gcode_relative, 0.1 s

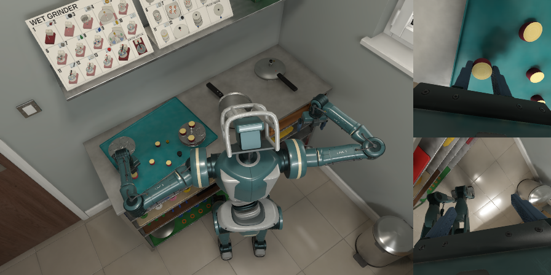R 275 -367 194, 0 0 -100, 0 -100 0, 110. L 183 593 41, 0 0 -100, 68 -74 0, 37. Base. Camera -614 140 1498, 57 2 -82, -7 -100 -7

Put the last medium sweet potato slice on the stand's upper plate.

T2 G91 G1 X10.6 Y-16.3 Z11.2 A0.0 B0.0 C0.0 S35.2
